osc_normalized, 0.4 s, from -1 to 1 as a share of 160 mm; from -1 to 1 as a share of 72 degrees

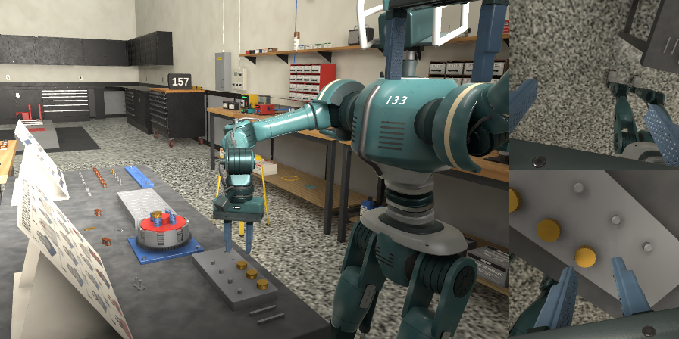R 463 -60 954, 0 0 -100, 80 -60 0, 36. L 435 408 1361, 0 0 -100, 0 -100 0, 110. Base. Camera 836 738 1355, -45 -86 -23, -89 46 1

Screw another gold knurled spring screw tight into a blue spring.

[-0.018, 0.040, -0.072, -0.001, -0.001, 0.064, 0.35, 0.000, 0.000, 0.000, 0.000, 0.000, 0.000, -1.00, 0.000, 0.000, 0.000]
